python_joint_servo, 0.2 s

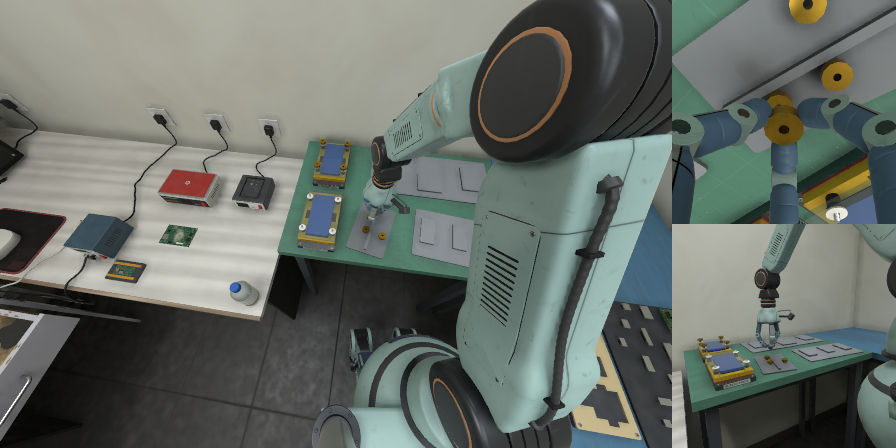R joints -11 25 113 -3 34 -85, 425 83 893, 0 0 -100, -14 99 0, 19, tips 0 -17 146, 15 9 146, -14 9 146. Torso joints 271. Base. Camera 39 210 1503, 49 0 -87, -1 -100 0
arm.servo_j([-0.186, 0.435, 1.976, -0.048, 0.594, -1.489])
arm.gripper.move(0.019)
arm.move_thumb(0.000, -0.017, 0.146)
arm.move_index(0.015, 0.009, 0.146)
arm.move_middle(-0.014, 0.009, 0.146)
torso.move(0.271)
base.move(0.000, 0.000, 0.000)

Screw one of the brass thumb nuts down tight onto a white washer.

arm.servo_j([-0.238, 0.457, 1.904, -0.058, 0.645, -1.893])
arm.gripper.move(0.004)
arm.move_thumb(0.000, -0.004, 0.139)
arm.move_index(0.000, 0.000, 0.137)
arm.move_middle(-0.001, -0.001, 0.138)
